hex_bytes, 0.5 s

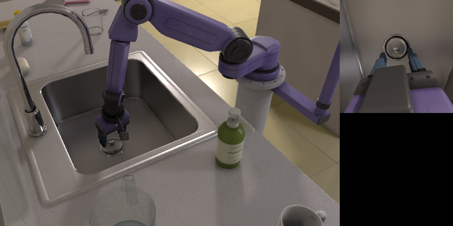R -203 794 799, -17 97 20, 78 0 63, 60. Camera 845, -1 65 76, 100 1 0

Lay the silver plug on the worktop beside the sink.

7F37F3906800800800F25
